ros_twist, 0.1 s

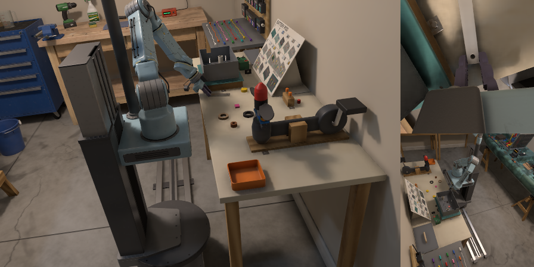R 305 334 836, 58 -14 -80, -25 -97 -1, 19. Base. Camera 214 -1201 1539, 1 85 -52, 99 -8 -11

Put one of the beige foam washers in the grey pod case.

twist: {linear: {x: -0.053, y: 0.015, z: 0.030}, angular: {x: 0.00, y: 0.00, z: 0.00}}
gripper: {position: 0.000}
cmd_vel: {linear: {x: 0.000, y: 0.000}, angular: {z: 0.00}}
